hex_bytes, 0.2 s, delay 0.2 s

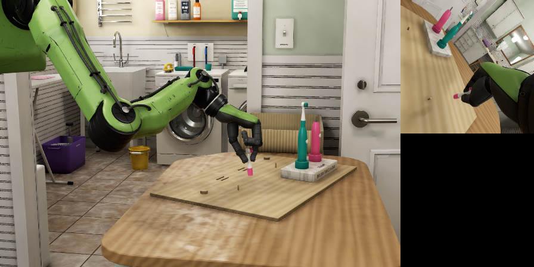R 119 325 1361, 16 95 -25, 98 -14 11, 0, tips 15 35 124, 16 54 125, 6 44 67, -10 41 60. Base. Camera 1292, 0 19 98, 100 1 0

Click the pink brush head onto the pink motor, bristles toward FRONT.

68F8BE8028857709A3FFF800800800800800800800800800800800800800800800
